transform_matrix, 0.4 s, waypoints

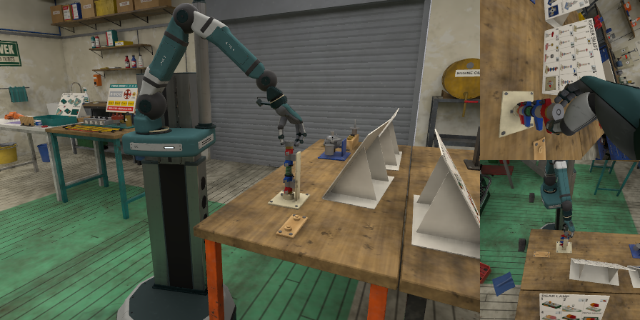R 36 530 229, 30 -4 -95, -44 88 -17, 39, tips 15 20 125, 24 74 125, 6 74 126. Base. Camera 1189 609 471, -94 -22 -26, -22 97 -2
matrix: -0.846 -0.441 0.300 0.036 -0.472 0.881 -0.038 0.530 -0.247 -0.174 -0.953 0.229; gripper: 0.039; thumb: 0.015 0.020 0.125; index: 0.024 0.074 0.125; middle: 0.006 0.074 0.126
base: 0.000 0.000 0.000

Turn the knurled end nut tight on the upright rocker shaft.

matrix: -0.840 -0.450 0.304 0.036 -0.482 0.876 -0.034 0.529 -0.251 -0.175 -0.952 0.229; gripper: 0.031; thumb: 0.016 0.026 0.125; index: 0.024 0.070 0.126; middle: 0.006 0.069 0.126
